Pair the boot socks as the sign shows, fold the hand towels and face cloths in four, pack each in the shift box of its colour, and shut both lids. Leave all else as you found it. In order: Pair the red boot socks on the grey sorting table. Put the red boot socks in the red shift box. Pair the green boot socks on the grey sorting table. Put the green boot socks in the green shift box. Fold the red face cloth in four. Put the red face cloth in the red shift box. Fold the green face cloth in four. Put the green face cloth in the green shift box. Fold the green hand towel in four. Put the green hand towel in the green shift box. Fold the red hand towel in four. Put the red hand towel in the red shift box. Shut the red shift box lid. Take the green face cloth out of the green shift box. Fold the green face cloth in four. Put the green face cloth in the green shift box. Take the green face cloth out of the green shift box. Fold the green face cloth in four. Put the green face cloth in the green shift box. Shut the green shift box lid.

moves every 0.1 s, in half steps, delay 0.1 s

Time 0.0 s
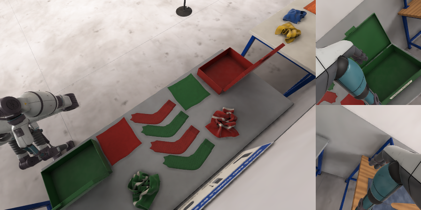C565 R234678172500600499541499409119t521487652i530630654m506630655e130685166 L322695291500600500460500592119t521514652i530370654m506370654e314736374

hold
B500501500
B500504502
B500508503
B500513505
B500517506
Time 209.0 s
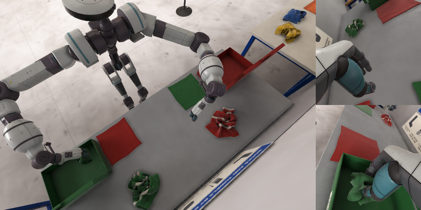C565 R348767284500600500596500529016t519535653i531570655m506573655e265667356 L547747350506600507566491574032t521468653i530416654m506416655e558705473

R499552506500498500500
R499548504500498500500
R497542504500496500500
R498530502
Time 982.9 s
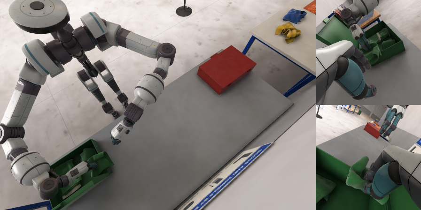C565 R370760265521596516577473557002t520540653i530562655m509563655e256707308 L422733308493600495574509566049t522477653i530408655m506408654e496685427

R482518485503500496500 L479494487502502498500
R483518488503500496500 L481496489503502496500
R483520488503500496500 L481496489
R483520488503500496500 L481496489502502498500
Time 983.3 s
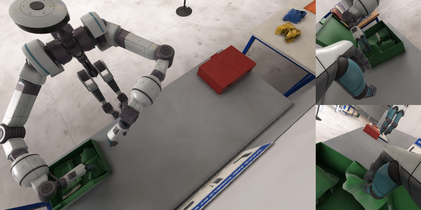C565 R367764262524595518577470557002t520540653i530562655m509563655e255709309 L418732306495600496575506566049t522477653i530408655m506408654e494683422

R483520488503500496500 L481494487502502498500
R485520490503500496500 L483496488e493486479
R487518492503500496500 L487498492500500498500e494486483
R491512495 L491498495500500498500
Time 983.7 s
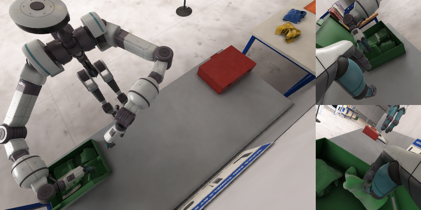C565 R364768260527594520576466556002t520540653i530562655m509563655e255712309 L415731303496600498576504565049t522477653i530408655m506408654e493681418

R495504495 L492496497500502498500
R498504498
R500502500502500500500
R500500500
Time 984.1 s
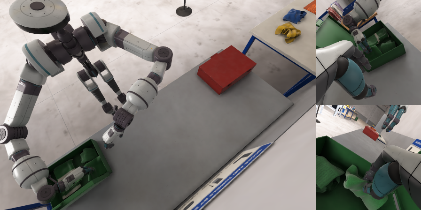C565 R363769259527594521576466556002t520540653i530562655m509563655e256712309 L414731303497600498576503564049t522477653i530408655m506408654e492681417

hold
R498500498
R495502495500500498500
R491506493
R487510490500500498500e498496500 L500500498
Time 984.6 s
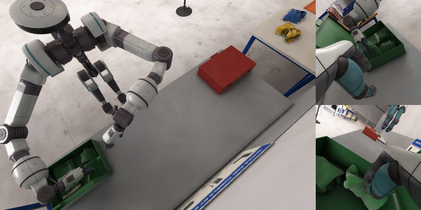C565 R362769259528594521575465556002t520540653i530562655m509563655e256712309 L414731303497600498576504564049t522477653i530408655m506408654e492681417

R483510488501500496500
R481510487503500496500
R481512487503502496500
R483512488
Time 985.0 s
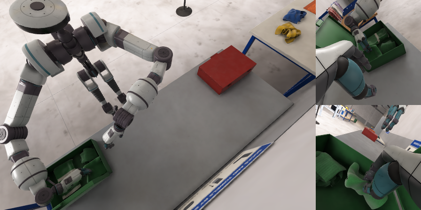C565 R359771256530593522574463555002t520540653i530562655m509563655e256713310 L414731303497600498576504564049t522477653i530408655m506408654e492681417

R481512487502500498500
R483512488503500496500
R482512485
R481512487502500498500
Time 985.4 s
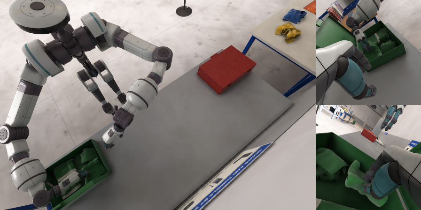C565 R355774253533592523574460554002t520540653i530562655m509563655e256714310 L414731303497600498576504564049t522477653i530408655m506408654e492681417

R483510488502500498500
R485512488
R483512488500500498500
R485512490
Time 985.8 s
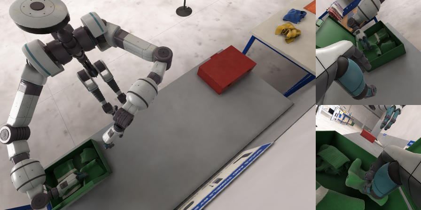C565 R352776251534591524573458554002t520540653i530562655m509563655e258715310 L414731303497600498576504564049t522477653i530408655m506408654e492681417

R487512490
R491508493
R493506495
hold
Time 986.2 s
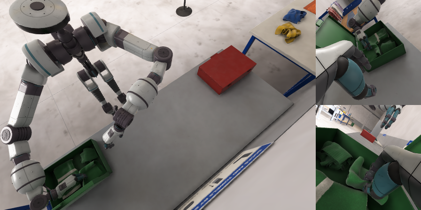C565 R349779249534591524573458554002t520540653i530562655m509563655e259716310 L414731303497600498576504564049t522477653i530408655m506408654e492681417

hold
hold
R502498500t504529490i499482492m498489494
R504496503t502514495i500499498m498502497
R504496503t501496499i501517500m498517500
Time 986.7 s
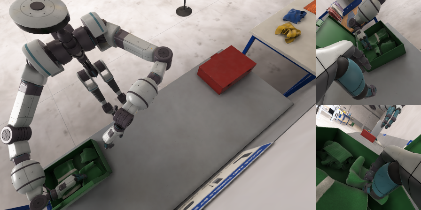C565 R349778249534591524573458554003t520540653i528563655m506564655e259716310 L414731303497600498576504564049t522477653i530408655m506408654e492681417

R504496503t502489500i501523499m500522499
R504496503t502486501i500522499m500520500
R504496503i500513500m500511500
R504496503t500497500i500504500m500503500
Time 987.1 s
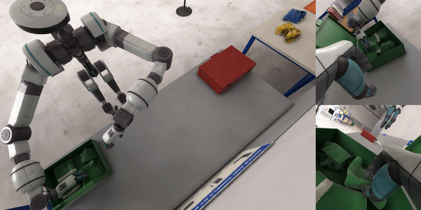C565 R350778249534591524573458554035t522531653i530586654m506586654e258716310 L414731303497600498576504564049t522477653i530408655m506408654e492681417

R503496504i500499500
R503496504
R504498503
R504498503e501494496
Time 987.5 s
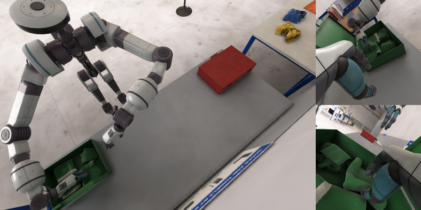C565 R351777250534591524573458554037t521529653i530587654m506587654e258716310 L414731303497600498576504564049t522477653i530408655m506408654e492681417

R506496503
R504494503
R503498504
R502498502
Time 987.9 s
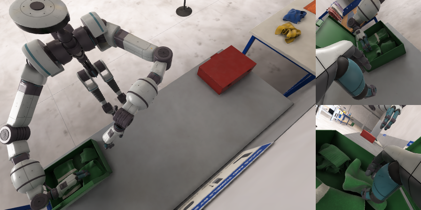C565 R352776251534591524573458554037t521529653i530586654m506587654e257715310 L414731303497600498576504564049t522477653i530408655m506408654e492681417

hold
hold
hold
R504490503500500502500
R507478505497498506500
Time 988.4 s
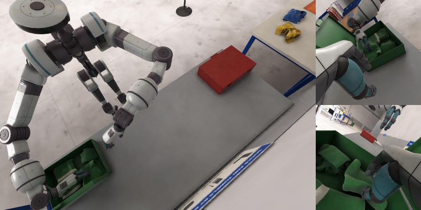C565 R352776251534591524573458554037t521529653i530586654m506587654e257714310 L414731303497600498576504564049t522477653i530408655m506408654e492681417

R509464505493498509500
R509458507492500511500
R507454509492502511500
R505452509492506511500
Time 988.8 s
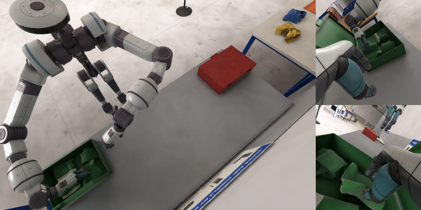C565 R353768252527594520576466556037t521529653i530586654m506587654e254709309 L414731303497600498576504564049t522477653i530408655m506408654e492681417

R501452510493506509500e469464502
R497452510495506509500
R496452512495508509500
R496456514492508511500
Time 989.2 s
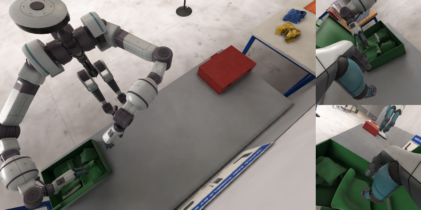C565 R353758254521597514581475554037t521529653i530586654m506587654e248702310 L414731303497600498576504564049t522477653i530408655m506408654e492681417

R490456513492508511500
R488456513494510511500
R485462510494512511500
R485470508495510509500
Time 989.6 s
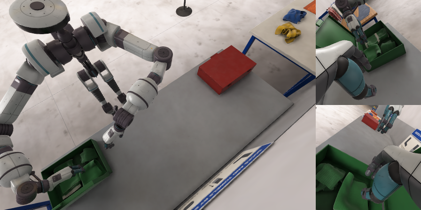C565 R351749256512599507586486549037t521529653i530586654m506587654e241696312 L414731303497600498576504564049t522477653i530408655m506408654e492681417

R485478506497506506500
R489484505499504504500
hold
R500498500 L500500500
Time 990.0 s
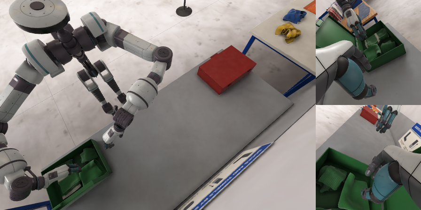C565 R348745257508600504589491545037t521529653i530586654m506587654e238693313 L414731303497600498576504564049t522477653i530408655m506408654e492681417

R500500500500500500500
R500500500
R500500500500502500500m500498500
R498496498500508500500t500503500i500497500m500497500
R494490497500516500500t500506499m500498499
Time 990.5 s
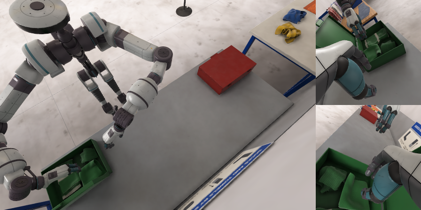C565 R348745257508600504590491544036t521529653i530586654m506586654e238693313 L414731303497600498576504564049t522477653i530408655m506408654e492681417

R491484495500526502500t500500501i500501500m500499500
R489482494498532502500t500501500i500499500m500499500
R487482492498534502500t500506499i500496499m500498500
R485482492500534500500t500501500i500500501m500499500e465466520
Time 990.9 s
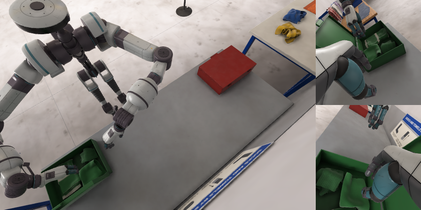C565 R346741256507600502597493525032t521532653i530585654m506584654e231688317 L414731303497600498576504564049t522477653i530408655m506408654e492681417

R485482490500534500500i500501500
R485482490498536502500t501507498i500496499m500497499
R487482490498536502500t500499500i500499500m499500500
R485482490498534500500t500498501
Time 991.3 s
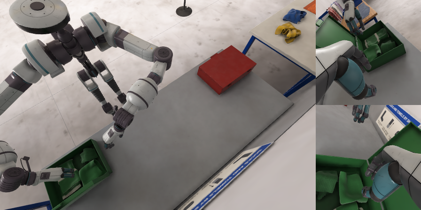C565 R343738254506600500600494499024t522537652i530582654m506582654e225682321 L414731303497600498576504564049t522477653i530408655m506408654e492681417

R483484490500534500500m500502501
R481486489500536502500
R483486488500536502500
R484484486500534502500
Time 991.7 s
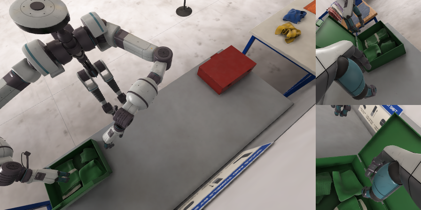C565 R339734251505600499596495473030t521533653i530583654m506583654e220678325 L414731303497600498576504564049t522477653i530408655m506408654e492681417

R484484486500534502500
R482486485500534502500
R482486484502534502500
R480486483502536502500
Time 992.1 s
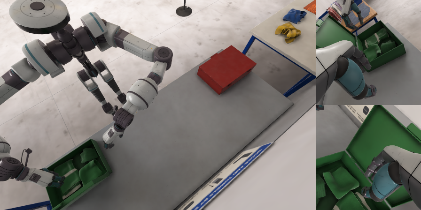C565 R335731248503600499586497449030t521533654i530583654m506583655e218675327 L414731303497600498576504564049t522477653i530408655m506408654e492681417

R480486483500536502500
R480488483500534502500
R480490481502530502500
R484492484502526502500
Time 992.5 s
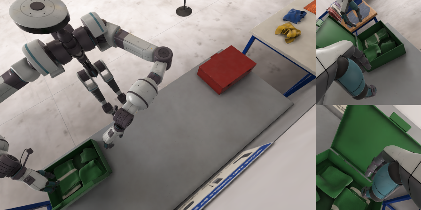C565 R331728244502600499570498428030t521533654i530583654m506583655e217674328 L414731303497600498576504564049t522477653i530408655m506408654e492681417

R487494488500520502500
R491496493500514502500
R497496496500508502500
hold
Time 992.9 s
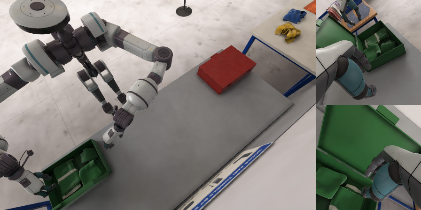C565 R328727242500600500559500420030t521533654i530583654m506583655e217674327 L414731303497600498576504564049t522477653i530408655m506408654e492681417

hold
hold
R491500507t500497500i500503500m500503500 L487502490t500504500i500496500m500496500
R482498512498500498500t500494500i500507500m500506500 L474502480t500505500i500495500m500495500
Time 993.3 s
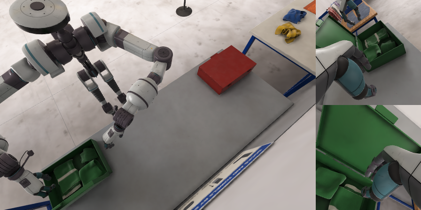C565 R329727242500600500559500419030t521533654i530583654m506583655e216674328 L414731303497600498576504564049t522477653i530408655m506408654e491681416

R474498517496500497500t500493500i500507500m500507500 L462504469
R469498522496498497500 L453506461
R467498524496498497500 L449510459500502500500e464500449
R467498522496500497500 L449512457e464498449
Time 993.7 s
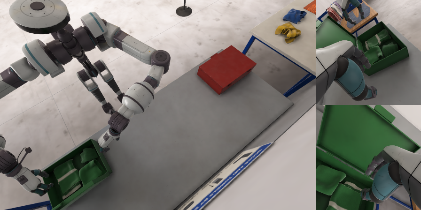C565 R323726246501600497560497420044t521526653i530590655m506590655e210668334 L405732296497600498577503564058t521481653i530403655m506403654e485682406

R469498524497500496500 L451512457
R470500526 L451514459500502500500
R472496527496500497500 L451510457498502500500
R474500527496500497500 L449514459
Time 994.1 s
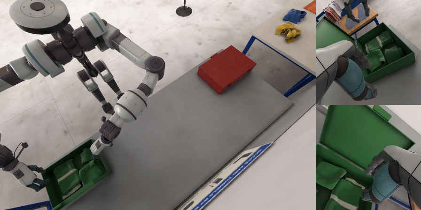C565 R316726251504600495559494420044t521526653i530590655m506591655e205660342 L395735286497600499578503563058t521481653i530403655m506403654e477683395

R474500529497500496500e477474539 L451518459498502500500e457504456
R476498529495500495500 L453518458
R478500527493500495500 L453518458500502498500
R480502530495498495500 L451520459
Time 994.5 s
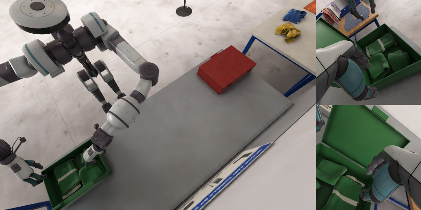C565 R311726257506599490559488420044t521526653i530590655m506591655e200654351 L384738277497600499578503562058t521481653i530403655m506403654e467685386

R480500528495500493500 L453520459
R480500526493500493500 L455522460498502500500e450506463
R480502528493500495500 L455526460
R478500527493500495500 L455526460498502498500
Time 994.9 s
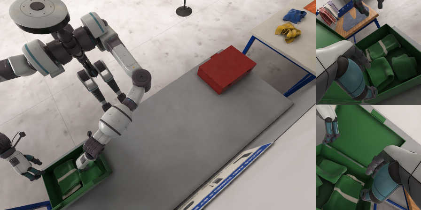C565 R307726262511598485559482421044t521526653i530590655m506591655e196648360 L374743268498600499579502561058t521481653i530403655m506403654e455687377

R478502531493500493500 L457534462
R476502531491500493500 L463538463500502500500
R477502535489500492500 L470548468
R483502540487500490500 L475554475e458524482
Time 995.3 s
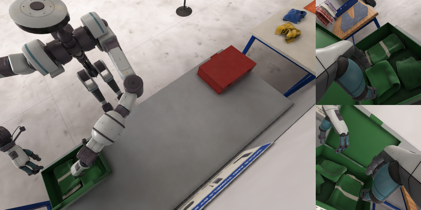C565 R302726269515597479558474422044t521526653i530590655m506591655e192645370 L365751260498600500580502560058t521481653i530403655m506403654e443692371

R492504543487500490500 L480560481
R498506542489500491500 L486560484
R503508537491498491500 L491558489
R506508531491498493500 L495550491
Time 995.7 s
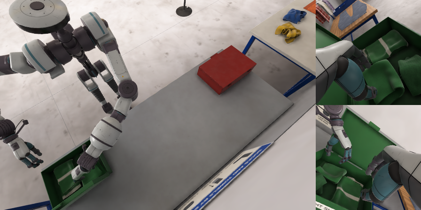C565 R301727277522593470555463425044t521525653i530590655m506591655e188652381 L362763256498600500580502560058t521481653i530403655m506403654e436699369

R505504523493500495500 L497538496
R502502516 L498528498
R501502508
R502502502500500500500 L500504500
